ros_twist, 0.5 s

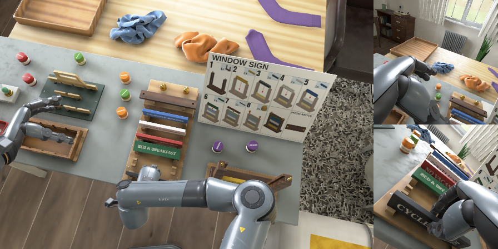R 481 -91 865, 13 -4 -99, 94 -32 13, 7, tips 16 35 123, 25 58 125, 6 59 124, -13 40 64. L 576 80 1221, 24 -70 -67, -94 -35 3, 96, tips 17 13 122, 29 -106 123, 6 -107 125, -18 -107 121. Base. Camera 293 -209 1858, 36 -3 -93, -8 -100 0

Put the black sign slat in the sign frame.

right_twist: {linear: {x: 0.008, y: -0.023, z: 0.138}, angular: {x: 0.00, y: 0.00, z: 0.00}}
right_gripper: {position: 0.000}
right_thumb: {thumb_x: 0.000, thumb_y: 0.000, thumb_z: 0.000}
right_index: {index_x: 0.000, index_y: 0.000, index_z: 0.000}
right_middle: {middle_x: 0.000, middle_y: 0.000, middle_z: 0.000}
right_ring: {ring_x: 0.000, ring_y: 0.000, ring_z: -0.009}
left_twist: {linear: {x: 0.000, y: 0.000, z: 0.000}, angular: {x: 0.00, y: 0.00, z: 0.00}}
left_gripper: {position: 0.096}
left_thumb: {thumb_x: 0.000, thumb_y: 0.000, thumb_z: 0.000}
left_index: {index_x: 0.000, index_y: 0.000, index_z: 0.000}
left_middle: {middle_x: 0.000, middle_y: 0.000, middle_z: 0.000}
left_ring: {ring_x: 0.000, ring_y: 0.000, ring_z: 0.000}
cmd_vel: {linear: {x: 0.000, y: 0.000}, angular: {z: 0.000}}
